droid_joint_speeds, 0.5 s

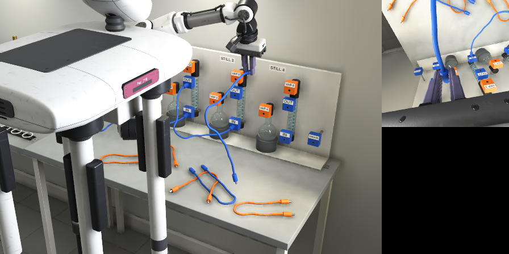R joints -35 117 64 105 -110 -103 -77, 653 -179 431, 24 0 -97, 0 100 0, 14. Torso joints 678. Base. Camera -819 -816 999, 77 46 -44, 51 -86 1

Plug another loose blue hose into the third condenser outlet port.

[-0.08, -0.20, 0.27, -0.01, 0.39, 0.25, 0.24, 1.00, -0.001, 0.000, 0.000, 0.000]
